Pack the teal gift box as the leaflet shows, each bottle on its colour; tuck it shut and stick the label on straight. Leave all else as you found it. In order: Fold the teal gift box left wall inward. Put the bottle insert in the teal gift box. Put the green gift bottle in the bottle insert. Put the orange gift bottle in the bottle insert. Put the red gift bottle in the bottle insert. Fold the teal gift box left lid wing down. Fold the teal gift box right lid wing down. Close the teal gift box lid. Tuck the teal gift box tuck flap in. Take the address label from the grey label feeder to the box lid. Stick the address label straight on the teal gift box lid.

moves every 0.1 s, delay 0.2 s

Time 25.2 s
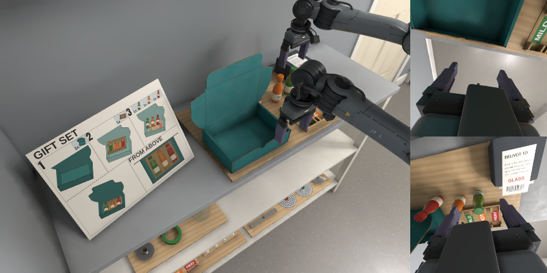C548 R586671503500600500584500555094e666620461 L568673410500600500584500555094e628630343

hold
R512496497501499501500
R532490493504498503500
R546488489505498504500
R548487488505497504500
R546486489505497504500
R546487489505497504500
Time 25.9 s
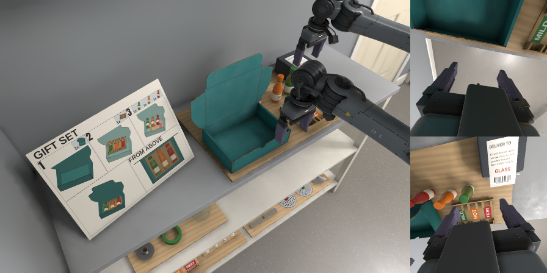C548 R603665499494600507582501558094e684630454 L568673410500600500584500555094e628630344

R548490488506497504500
R548495488506497504500
R547503489505497504500
R546512489505498504500
R545518489506498504500
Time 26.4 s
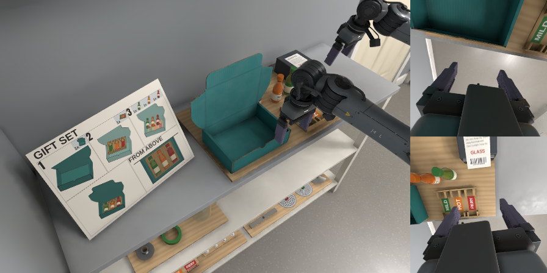C548 R629661493485597517578501563094e713636442 L568673410500600500584500555094e628630344

R544521490506497504500
R543523490505497504500
R542523489505497504500
R542523490505497504500
R542523491506498504500e555468489
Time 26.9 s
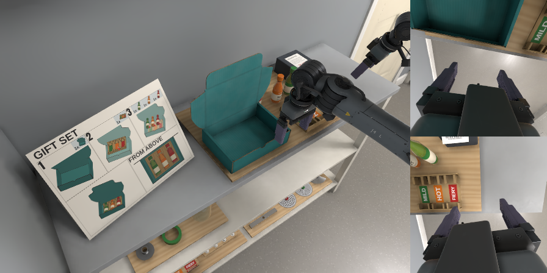C548 R653673486476594526575501567094e745628427 L568673410500600500584500555094e628630344

R531517492504498503500e543473501
R514506497502499502500e519487502
hold
hold
hold
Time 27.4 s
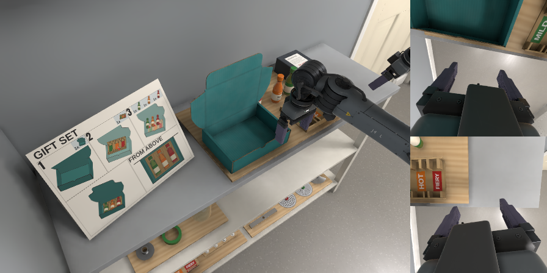C548 R666680483470590531573500569094e761618424 L568673410500600500584500555094e628630343

R500498501e499498500 L501498500e500497500
R500491500e499491500 L500491500e500490500
R500483500e500483500 L499483500e500483500
R500477500e500480500 L500477500e499480500
R500475500e499480499 L500475500e499480500
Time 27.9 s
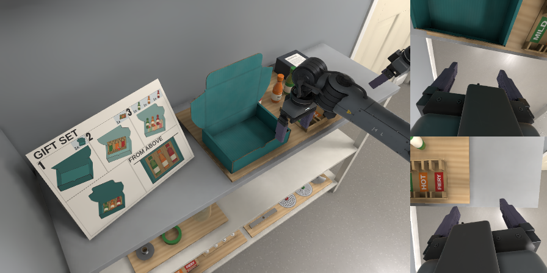C548 R666676483471590531573500569094e761614424 L568669410500600500584500555094e628626343

R500477500e499480499 L500477500e499480500
R500480500e499480500 L500479500e500480500
R500481500e500480501 L500480500e501480500
R500485500e500480502 L500484500e502479500
R500493500e500486502 L501492500e502485499
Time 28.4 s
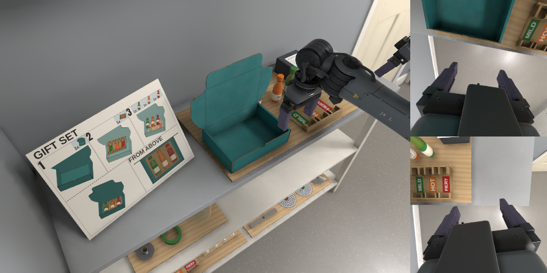C548 R666663483471590531573500569094e761603424 L568656410500600500584500555094e627615344

hold
hold
hold
hold
hold
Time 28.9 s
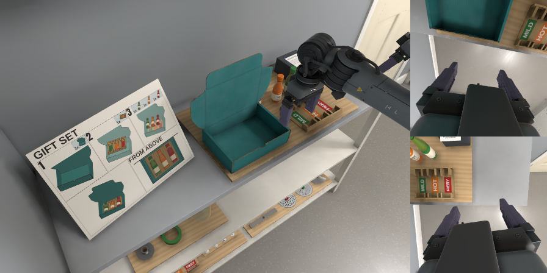C548 R666661483471590531573500569094e761600424 L568654410500600500584500555094e628611343

B502505506
B505515518
B509527532
B512538545
B515547555
B516554563
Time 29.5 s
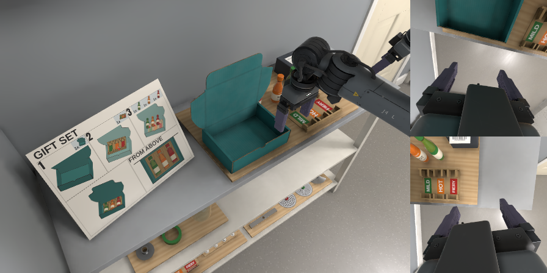C548 R651661481469590529568500574094e747600430 L559655401500600500579500561094e622611337

B517558568
R500500499 B517559569
B517557567
B516553561
B514546554
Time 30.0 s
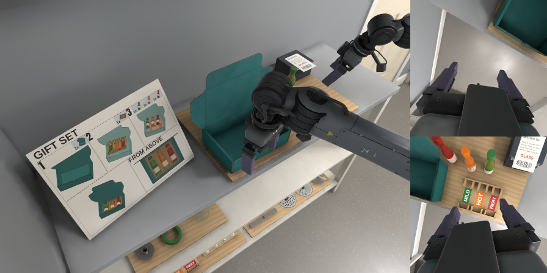C548 R600661464462590520547500588094e705600438 L530654363500600500562500579094e607611317

B511536543
B507525530
B504513515
hold
hold
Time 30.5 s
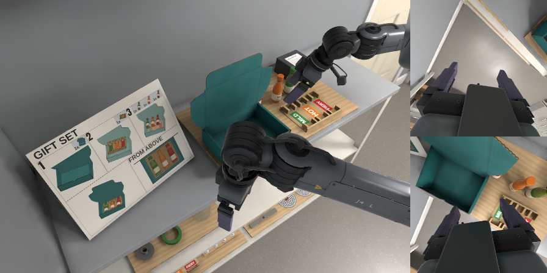C548 R568661444460591513532500595094e680600438 L517654334500600500548500588094e602611303

hold
hold
hold
hold
R519510508498507498460 L499508521500504500460
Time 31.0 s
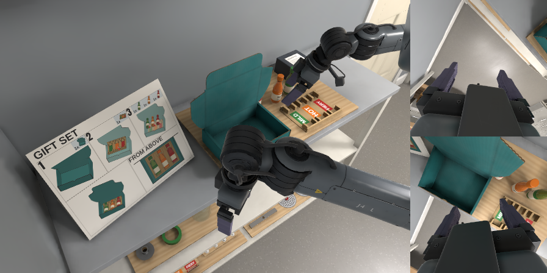C548 R569661445460590513532500595094e681600438 L517654334500600500548500588094e602611303

R538520517497515497460 L498515543500508500460
R546523520497517497460 L499518550500509500460
R544522519496517496500 L498517549500509500500
R544522518496518496500 L497517550501509500500
R544522519497518496460 L497517550501509500460
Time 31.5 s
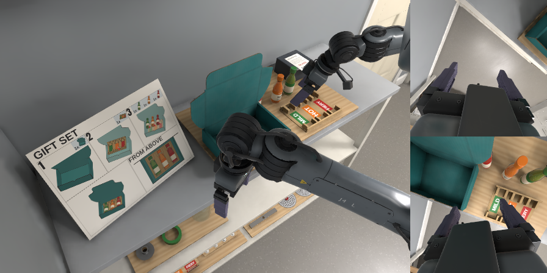C548 R585669452467593517551503586094e690592430 L517661351500600499557501582090e590614302

R545522519497517496469 L499517550501509500464
R544522519496517496500 L498517550501509500500
R544522518496517496500 L498517549501509500500
R541521517497516497500 L498517549500509500500
R526513510498510498500 L498517550500509500500
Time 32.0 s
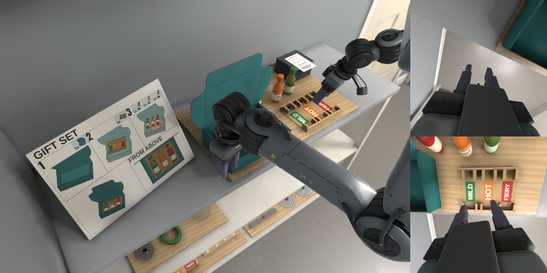C548 R609682462480596519577504564050e695587421 L515671379500600500571500571032e574617313

L497517550501509500500
L497517549501509500500
L498516545501509500500
L499509528
R500500500
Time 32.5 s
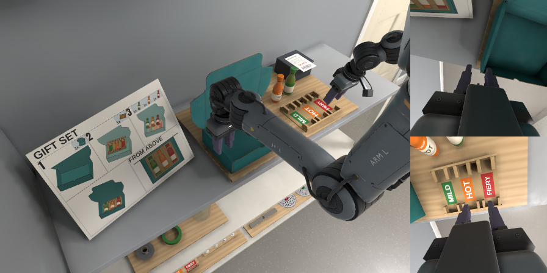C548 R618686465484597519584503554042e695587419 L514681406500600499582500557032e561616332

L500500499500500500500
R500500500
hold
hold
hold
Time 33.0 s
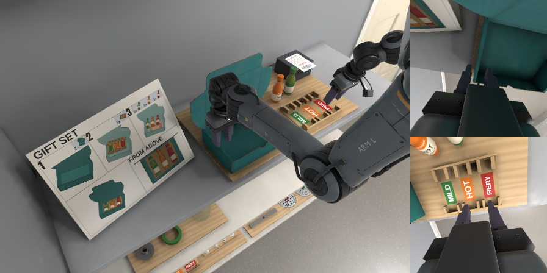C548 R618686465484597519584503554042e695587419 L514682411500600500584500555032e561615334

L499517500500501500500
L498534500
L499535499
L500527500
L500515500
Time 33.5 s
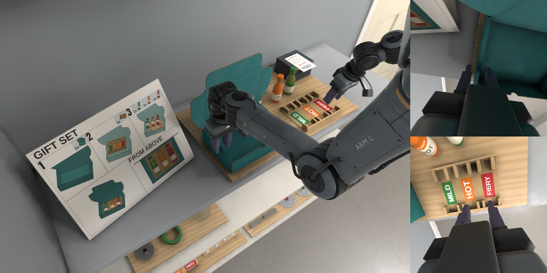C548 R618686465484597519584503554042e695587419 L514693411500600499584500554032e559614336

hold
L500500500
L500500500500500500468
hold
hold
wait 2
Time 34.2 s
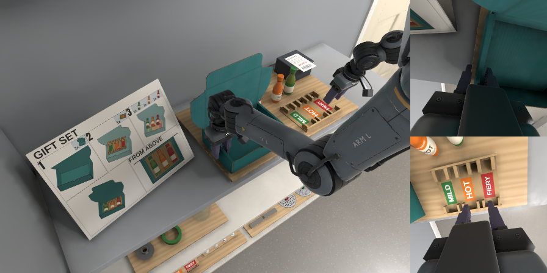C548 R618686465484597519584503554042e695587419 L514697411500600500584500554032e558614337

hold
hold
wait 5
L501500501
hold
hold
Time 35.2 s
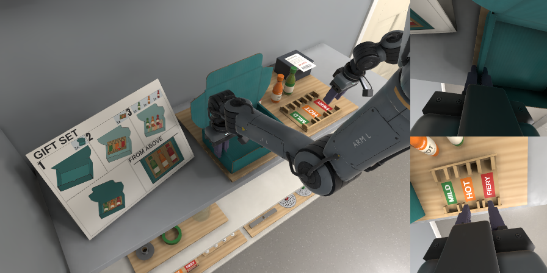C548 R618686465484597519584503554042e695587419 L514697411500600500584500554012e558614337

hold
L502500485500495500500
L504500470500490500500
L508501464500487500500
L510500470500485500500
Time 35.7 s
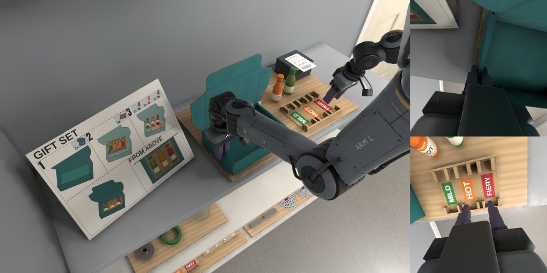C548 R618686465484597519584503554042e695587419 L515697404500600500580500561012e562616332

L512500480500483500500
L512500492500482500500
L506500505500482500500
L498500513500484500514
L496500510500490500500
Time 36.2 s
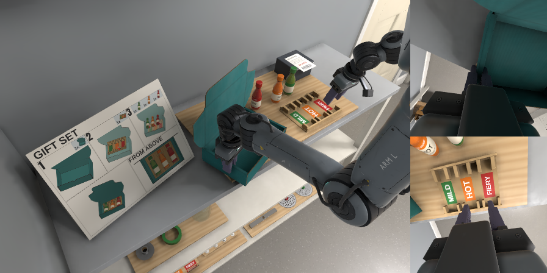C548 R618686465484597519584503554042e695587419 L520697396500600500556499583012e570617325

hold
hold
hold
hold
R499500501 L500478500500500500506
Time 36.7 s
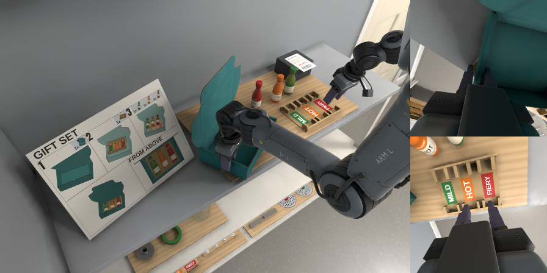C548 R618686465484597519584503554042e695587419 L519697399500600500549499587026e569617327

R499500502500499500500 L500460500
L500471500
hold
L501499500
hold
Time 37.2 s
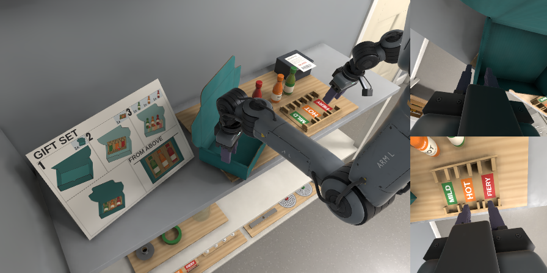C548 R618686466484597519584503555042e695587420 L519686399500600500549499587032e569617324

hold
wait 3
L500501497501499500500
L499503493502499501500
L500504487503498501500
L499505481505497501500
